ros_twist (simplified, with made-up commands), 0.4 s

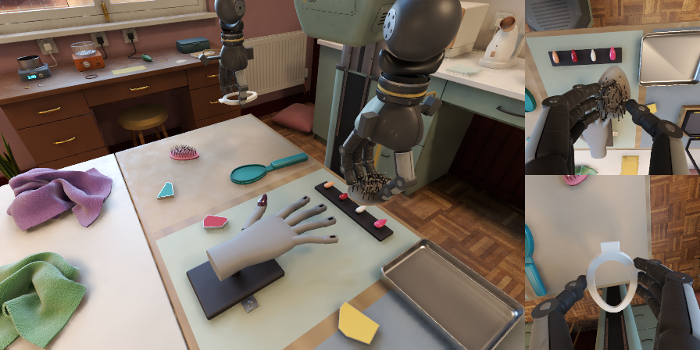R 380 -96 928, 0 -3 -100, -18 -98 3, 70, tips 0 -45 145, 23 38 146, 0 43 147, -23 40 147. L 438 429 955, 0 -3 -100, 20 98 -2, 40, tips 0 29 145, 23 -26 146, 0 -30 147, -23 -26 146. Base. Camera 792 620 1252, -45 -65 -61, -81 59 -3

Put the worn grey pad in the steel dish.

right_twist: {linear: {x: 0.000, y: 0.000, z: 0.000}, angular: {x: 0.00, y: 0.00, z: 0.00}}
right_gripper: {position: 0.054}
right_thumb: {thumb_x: 0.000, thumb_y: 0.000, thumb_z: 0.000}
right_index: {index_x: 0.000, index_y: 0.000, index_z: 0.000}
right_middle: {middle_x: 0.000, middle_y: 0.000, middle_z: 0.000}
right_ring: {ring_x: 0.000, ring_y: 0.000, ring_z: 0.000}
left_twist: {linear: {x: -0.037, y: 0.221, z: -0.085}, angular: {x: 0.00, y: 0.00, z: 0.00}}
left_gripper: {position: 0.026}
left_thumb: {thumb_x: 0.000, thumb_y: 0.000, thumb_z: 0.000}
left_index: {index_x: 0.000, index_y: 0.000, index_z: 0.000}
left_middle: {middle_x: 0.000, middle_y: 0.000, middle_z: 0.000}
left_ring: {ring_x: 0.000, ring_y: 0.000, ring_z: 0.000}
cmd_vel: {linear: {x: 0.000, y: 0.000}, angular: {z: 0.000}}
